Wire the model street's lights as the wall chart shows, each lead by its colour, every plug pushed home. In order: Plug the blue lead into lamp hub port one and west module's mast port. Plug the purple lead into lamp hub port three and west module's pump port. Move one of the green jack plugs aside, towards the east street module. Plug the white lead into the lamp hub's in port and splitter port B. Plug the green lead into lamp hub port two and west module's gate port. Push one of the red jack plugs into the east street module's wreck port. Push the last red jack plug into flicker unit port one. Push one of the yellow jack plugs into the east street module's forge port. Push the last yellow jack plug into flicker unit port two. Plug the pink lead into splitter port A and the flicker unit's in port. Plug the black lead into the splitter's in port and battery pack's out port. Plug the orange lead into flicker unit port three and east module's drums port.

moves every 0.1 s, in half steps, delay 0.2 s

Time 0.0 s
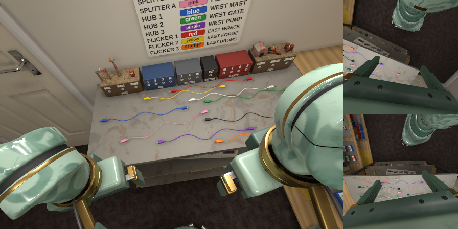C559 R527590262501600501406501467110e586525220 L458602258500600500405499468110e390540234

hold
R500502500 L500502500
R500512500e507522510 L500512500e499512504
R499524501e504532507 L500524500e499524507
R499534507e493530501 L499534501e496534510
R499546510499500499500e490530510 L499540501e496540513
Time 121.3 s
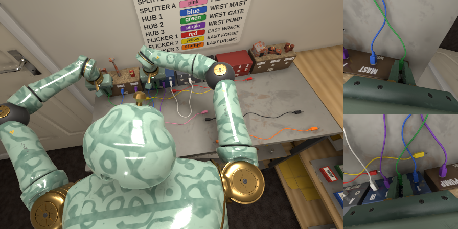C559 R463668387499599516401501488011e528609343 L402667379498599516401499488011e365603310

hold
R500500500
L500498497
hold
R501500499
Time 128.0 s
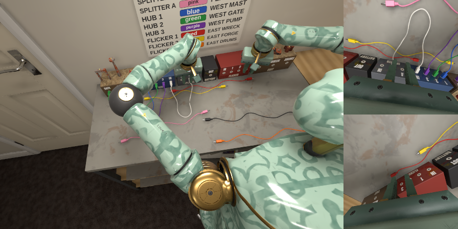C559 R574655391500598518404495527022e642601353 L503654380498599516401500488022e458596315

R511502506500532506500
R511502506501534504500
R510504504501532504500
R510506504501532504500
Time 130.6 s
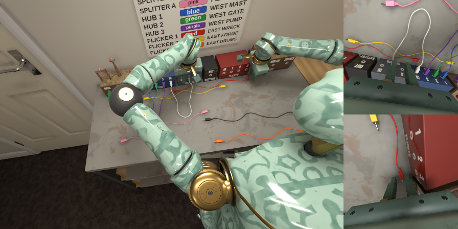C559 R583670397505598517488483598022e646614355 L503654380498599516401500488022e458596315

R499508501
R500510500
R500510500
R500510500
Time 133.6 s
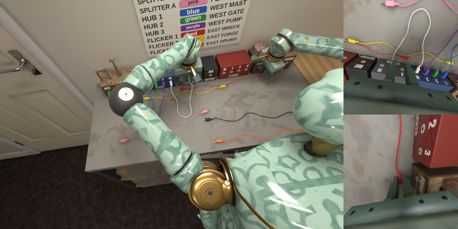C559 R598669398503599516461486591011e659613351 L502654380498599516401500488022e458596315

R524496499497468497500
R521496499497466497500
R520496500499468496500
R518496499499468496500
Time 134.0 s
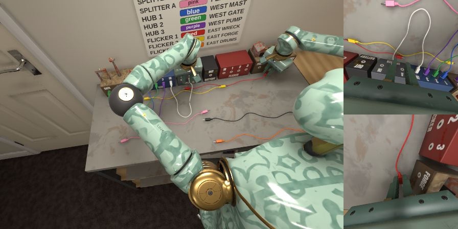C559 R603669398501599515439489579011e663612349 L503654380498599516401500488022e458596315

R518496499497468497500
R520496497497466497500
R518496499496466496500
R518496499496468496500
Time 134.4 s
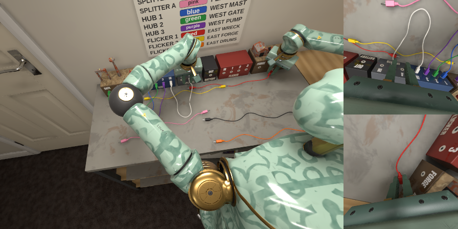C559 R607668398500599514423492564011e665611348 L503654380498599516401500488022e458596315

R516498499497468497500
R516498499499468496500
R516496499499468496500
R514496500497468497500
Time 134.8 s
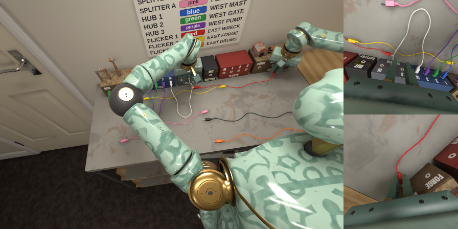C559 R610668398500599511410495542011e667610346 L503654380498599516401500488022e458596315

R511498500497466497500
R511498500497466497500
R510498499497468497500
R506496497497470497500
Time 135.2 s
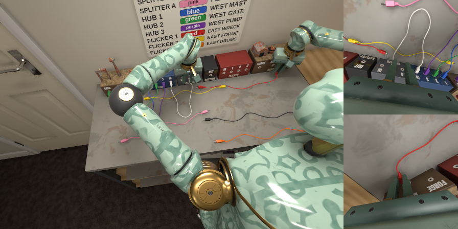C559 R613668398500600509401498515011e669609345 L503654380498599516401500488022e458596315

R503498497499472496500
R500498500499476496500
R497498500499482499500
R496498499500488500500
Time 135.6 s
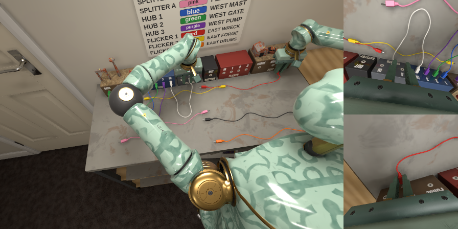C559 R614667398501600508400501494011e668608345 L503654380498599516401500488022e458596315

R499500499500494500500
hold
hold
hold
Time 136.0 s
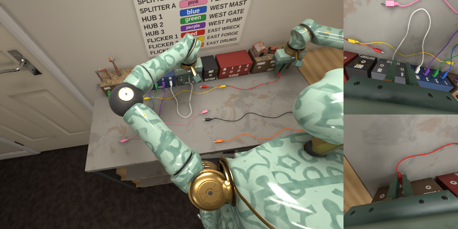C559 R614667398500600507401501488011e668608346 L503654380498599516401500488022e458596315

hold
R499496501
R499494504
R499494507500498500500
R499496510
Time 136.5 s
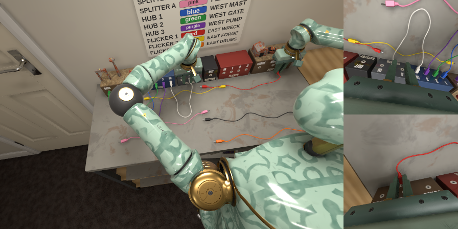C559 R613667399500600507401501488011e668608346 L503654380498599516401500488022e458596315

R499498510
R499498510
R500498508
hold
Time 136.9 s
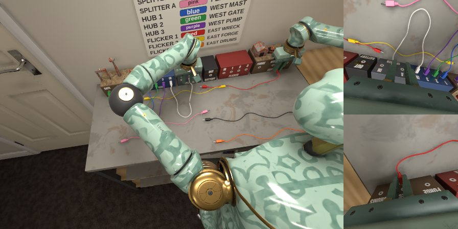C559 R613667401500600507401501487011e666607347 L503654380498599516401500488022e458596315

R500500503
R500498503
R499498504
R500498506
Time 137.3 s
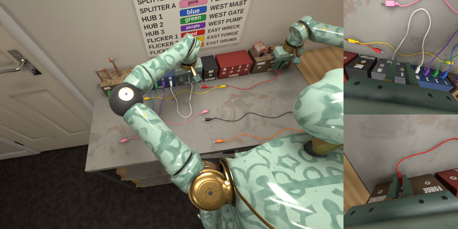C559 R613667402500600507401501487011e665607347 L503654380498599516401500488022e458596315

R500498506
R499498504
R500498506
R499498507
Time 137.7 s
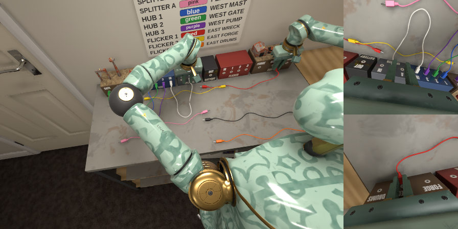C559 R613667403500600507401501487011e664607348 L503654380498599516401500488022e458596315

R500498508
R499498507
R500498506
hold
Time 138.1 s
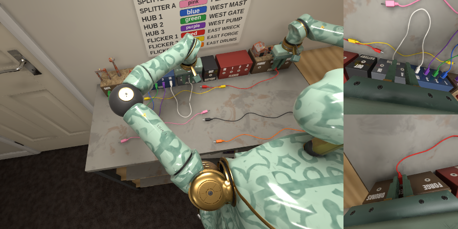C559 R613667405500600506401501487011e663607348 L503654380498599516401500488022e458596315

hold
hold
R500498506
R500498508
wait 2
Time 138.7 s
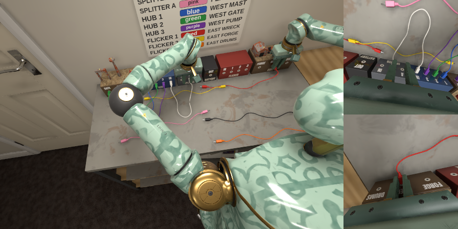C559 R613667405500600506401501487011e663608348 L503654380498599516401500488022e458596315

R500500508
hold
hold
R499498507
hold
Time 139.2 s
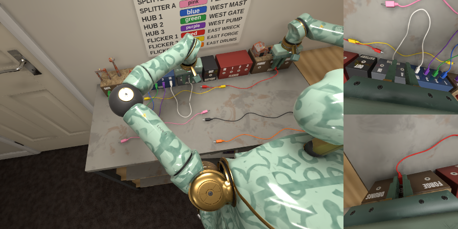C559 R613667405500600506401501487011e662608349 L503654380498599516401500488022e458596315

R499498507
hold
R499498507
R500498508
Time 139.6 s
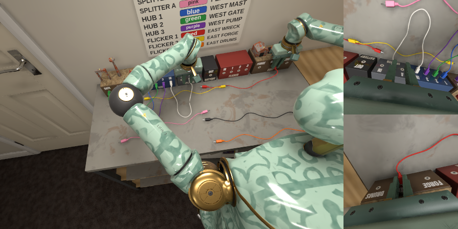C559 R613667406500600506401501487011e662608349 L503654380498599516401500488022e458596315

hold
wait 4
R500500506
R500500503
R500500500
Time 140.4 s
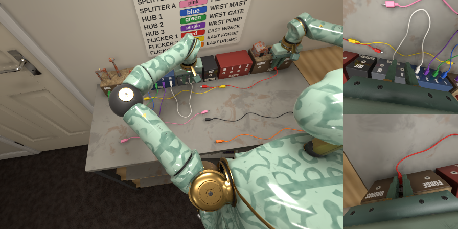C559 R613667406500600506401501487011e661608349 L503654380498599516401500488022e458596315

hold
hold
R500500497
hold
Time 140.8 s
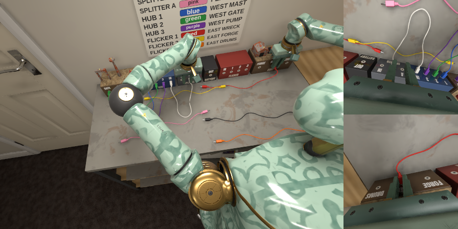C559 R613667406500600507401501487011e662608349 L503654380498599516401500488022e458596315

hold
hold
R500498497
R501498496
hold
R500498497500500500500
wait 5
R501498499500500500515
R501498499500500500511
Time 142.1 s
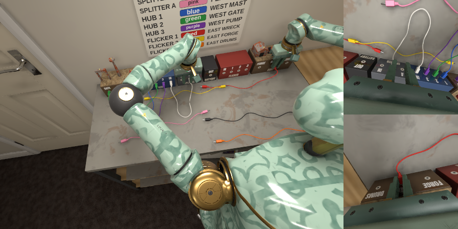C559 R613667406500600508401501487011e663608348 L503654380498599516401500488022e458596315

hold
hold
R500496497
R500488497
R500478494
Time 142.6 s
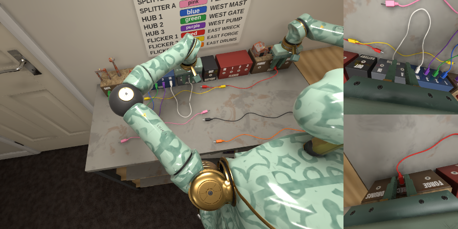C559 R613667406500600507401501487022e663608348 L503654380498599516401500488022e458596315

R502470487
R503464480
R503464472
R503470466
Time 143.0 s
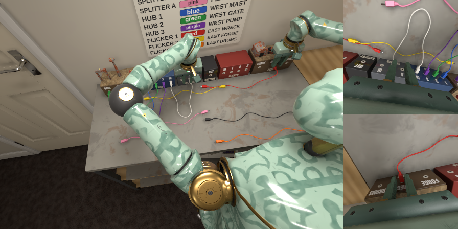C559 R613662404500600508401501487022e664604347 L503654380498599516401500488022e458596315

R503476466
R503482469
R503488475
R502492484
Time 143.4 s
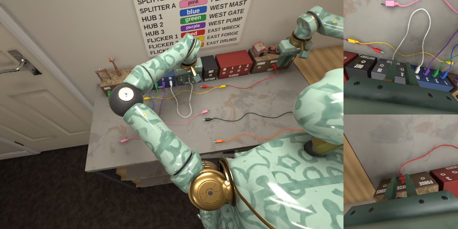C559 R614656398500600508401501487022e667602344 L503654380498599516401500488022e458596315

R501496493
hold
hold
L504498499500500500503
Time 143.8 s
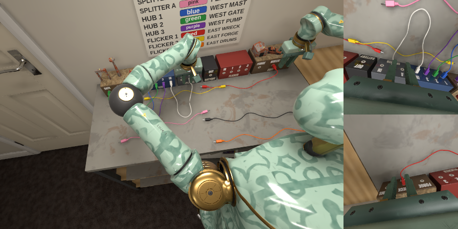C559 R614654395500600508401501487022e669601343 L503654380498599516401500488022e458596315

L516496499
L530492499500498500496
L538494502501488499500
L537498506503478497500
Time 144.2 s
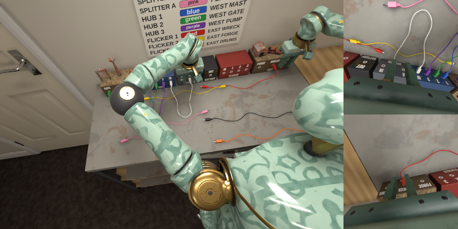C559 R614655395500600507401501487022e669601343 L506654380498599516401500487021e460595316

L531500509501472496500
L527502507501468496500
L525504506501466496500
R500498497 L525506506501466496500
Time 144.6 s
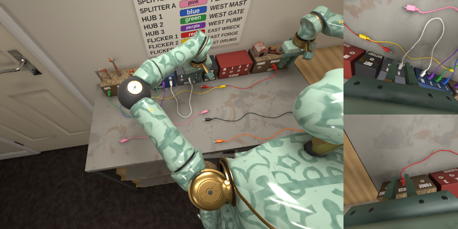C559 R614655395500600507401501487022e669601343 L512654382497599517404502471021e463595319

L521504507501466496500
L518504507501466496500
L517506506501466496500
L517508503503466497500
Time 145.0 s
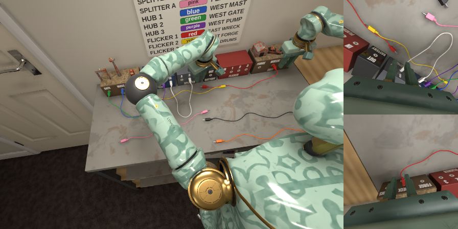C559 R614655395500600508401501487022e669601343 L517655383495599516416505447021e468595323

L516506504503466497500
L516506504501466496500
L514508506501466496500
L513510504501468496500
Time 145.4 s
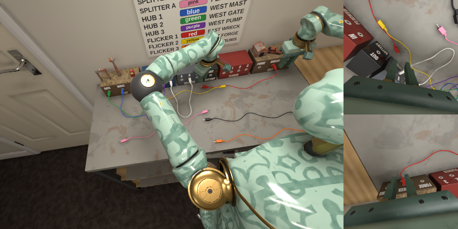C559 R614655395500600508401501487022e669601343 L521657385493599516435508424021e472597326

L511510503503468494500
L511512503504466496500
L510514501503466497500
L510514501501466496500
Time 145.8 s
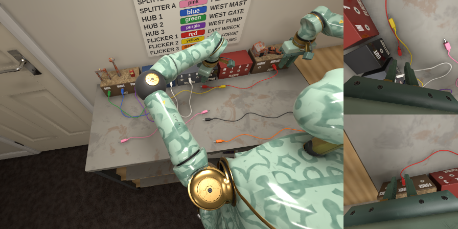C559 R614655395500600508401501487022e669601343 L524660386493598516456511411021e474599329

L508516503501466496500
L508518503501468496500
L506522503501472496500
L503524503501478499500
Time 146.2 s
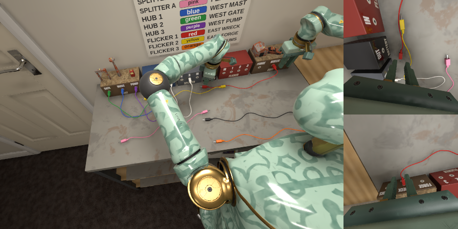C559 R614655395500600508401501487022e669601343 L526663387492599515478513403021e476601330

L501526501500488500500
L501524501
L500514500
hold
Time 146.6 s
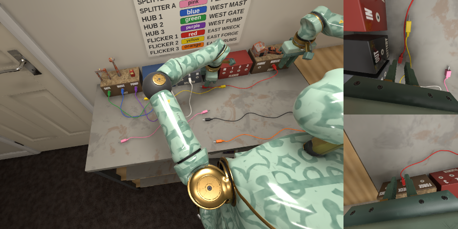C559 R614655395500600507401501487022e669601343 L526668388491599514492513401021e477604332

hold
L500500500
L500502500
L499506501
L497508500501500499500
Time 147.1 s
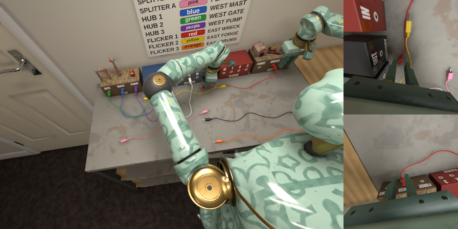C559 R614655395500600508401501487022e669601343 L526670388491599514492513401021e477605333

L497508500
L500508500
L500510500
L499510501
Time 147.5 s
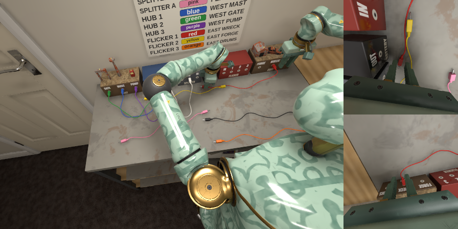C559 R614655395500600507401501487022e669601343 L526672388491599514492514401021e477606333

L499510501
L499510501
L499510501
L499508499
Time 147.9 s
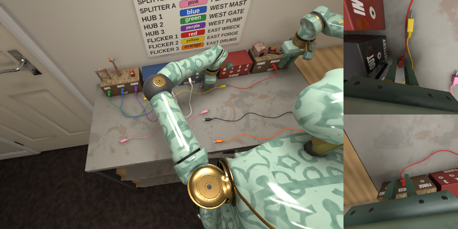C559 R614655395500600507401501487022e669601343 L526674389491599514492514401021e477608333

L499504499
L500502500
hold
hold
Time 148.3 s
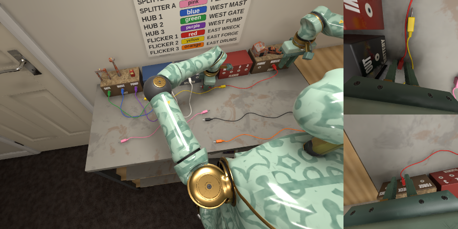C559 R614655395500600507401501487022e669601343 L525676389491599514492514401021e477609333

hold
L499498499500500500479
hold
hold
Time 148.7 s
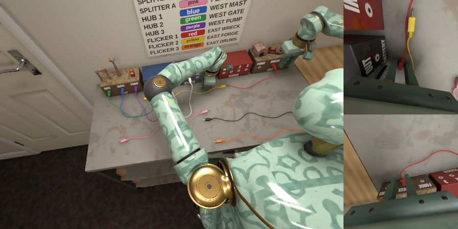C559 R614655395500600507401501487022e669601343 L525676389491599514492514401012e477609333

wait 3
L503488497
L506474497
L511458497
L516450496501502501500
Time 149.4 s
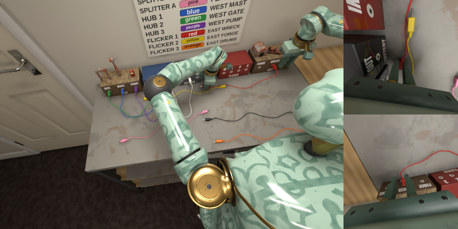C559 R614655395500600507401501487022e669601343 L526675389491599514492514401011e477608333

L523452497500512503500
L530456499497524503500
L534466500497532503500
L533476499499534501500
